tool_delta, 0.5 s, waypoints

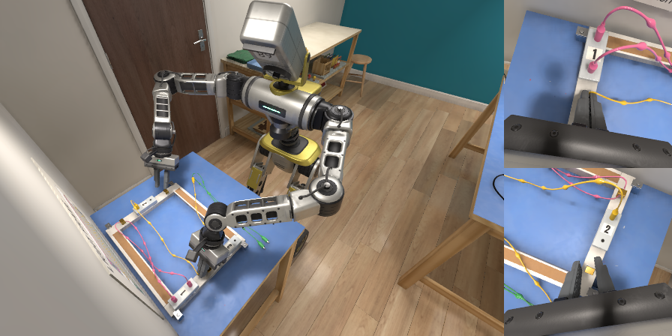R -353 659 575, -16 90 -41, -99 -12 11, 22. L -158 704 266, -29 89 -35, -75 1 66, 1. Base. Camera 741, -1 71 71, 100 1 0

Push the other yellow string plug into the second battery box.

R452440480510431467497 L500500500500500500499 B500500500
